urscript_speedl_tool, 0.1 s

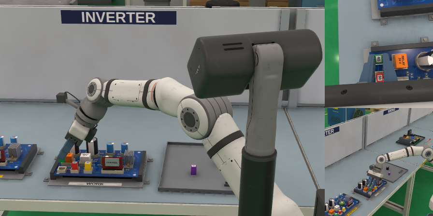R -282 694 1344, -54 84 3, 6 0 100, 13. Camera 1578, 0 38 92, 100 0 0

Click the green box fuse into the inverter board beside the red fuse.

speedl(in_tool([-0.017, 0.001, 0.029, 0.00, 0.00, 0.00]), a=5)
rq_move(255)
